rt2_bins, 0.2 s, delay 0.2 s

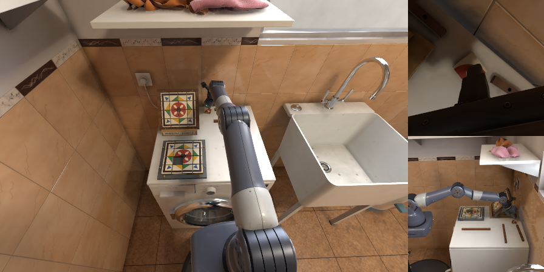R 853 22 52, 48 10 -87, 71 -63 32, 0. Base. Camera 21 145 711, 66 -7 -75, -11 -99 0

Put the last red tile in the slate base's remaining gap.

0 127 128 126 128 128 128 255 128 128 128
